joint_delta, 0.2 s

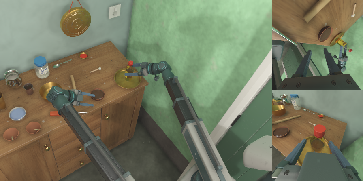R joints 28 117 115 49 -56 -64, 795 -404 889, 79 29 -54, 34 -94 0, 80. L joints -6 179 196 51 -98 -140, 772 -89 870, -21 -76 -62, 58 -61 54, 44. Torso joints 530. Camera 100 436 2039, 37 -51 -78, -70 -71 13

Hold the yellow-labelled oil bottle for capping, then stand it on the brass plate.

R513494494505490490500
